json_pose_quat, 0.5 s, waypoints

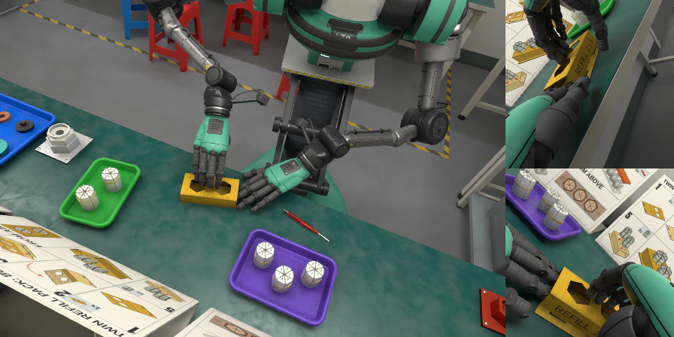R 486 -227 836, 26 4 -97, 96 13 26, 60, tips 15 9 124, 21 85 126, 5 85 125, -12 85 122, -27 87 109. L 466 -101 765, 15 -18 -97, -57 79 -23, 29, tips 55 -104 74, 27 -143 98, 4 -153 102, -18 -145 97, -40 -121 88. Base. Camera 994 -105 1470, -65 -5 -75, -20 97 11
{"right": {"position": [0.486, -0.227, 0.836], "rotation": [0.085, 0.650, 0.748, 0.099], "gripper": 0.060, "thumb": [0.015, 0.009, 0.124], "index": [0.021, 0.085, 0.126], "middle": [0.005, 0.085, 0.125], "ring": [-0.012, 0.085, 0.122], "little": [-0.027, 0.087, 0.109]}, "left": {"position": [0.466, -0.101, 0.765], "rotation": [0.046, -0.304, 0.945, -0.108], "gripper": 0.029, "thumb": [0.055, -0.104, 0.074], "index": [0.027, -0.143, 0.098], "middle": [0.004, -0.153, 0.102], "ring": [-0.018, -0.145, 0.097], "little": [-0.040, -0.121, 0.088]}, "base": [0.000, 0.000, 0.000]}

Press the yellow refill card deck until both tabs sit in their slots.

{"right": {"position": [0.489, -0.227, 0.833], "rotation": [0.084, 0.650, 0.749, 0.098], "index": [0.021, 0.084, 0.126], "middle": [0.004, 0.085, 0.125], "little": [-0.028, 0.087, 0.109]}, "left": {"position": [0.463, -0.097, 0.748], "rotation": [0.029, -0.307, 0.949, -0.069], "gripper": 0.014, "index": [0.027, -0.145, 0.093], "middle": [0.005, -0.127, 0.123], "little": [-0.040, -0.123, 0.085]}}
